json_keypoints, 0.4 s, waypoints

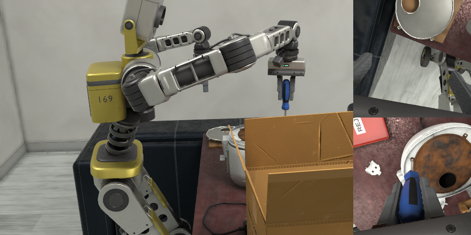R 500 -93 321, -2 1 -100, -94 34 2, 24. L 288 391 241, 0 0 -100, 0 -100 0, 110. Base. Camera 97 -1621 817, 3 94 -33, 100 -6 -7
{"right": {"points": [502.5, -94.8, 441.1, 520.7, -100.9, 320.6, 479.4, -85.9, 321.6]}, "left": {"points": [287.5, 390.6, 361.0, 287.6, 325.6, 241.0, 287.5, 455.6, 241.0]}, "base": [0.0, 0.0, 0.000]}

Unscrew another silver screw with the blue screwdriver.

{"right": {"points": [503.7, -91.9, 440.9, 503.5, -100.9, 320.8, 497.5, -81.8, 321.1]}, "left": {"points": [287.6, 390.3, 361.2, 287.7, 325.3, 241.2, 287.5, 455.3, 241.2]}, "base": [0.5, 0.0, 0.000]}
